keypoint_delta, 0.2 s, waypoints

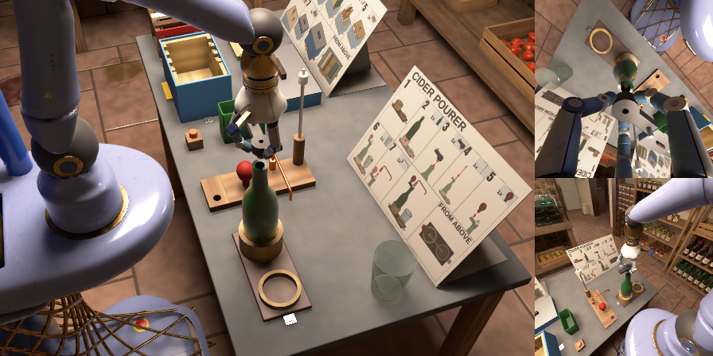R -9 774 773, 1 100 0, -51 0 86, 30, tips 0 -20 146, 21 12 145, -22 12 145. Base. Camera 1107, 0 75 67, 100 0 0

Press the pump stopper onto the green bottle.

R499505499492500513508500487t500525486i472483481m530482480 B500500500
